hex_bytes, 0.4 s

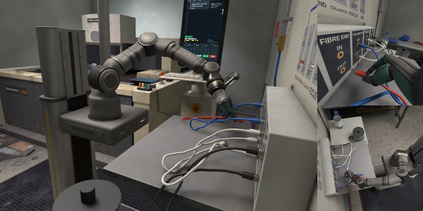R 266 237 673, 51 80 -32, -47 -6 -88, 0, tips 15 30 104, 14 46 106, 6 37 54. Base. Camera 318, 1 28 96, 100 -3 0

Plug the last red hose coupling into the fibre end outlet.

80C806901800800800FFF7FD7F18047FA80D801800800800800800800
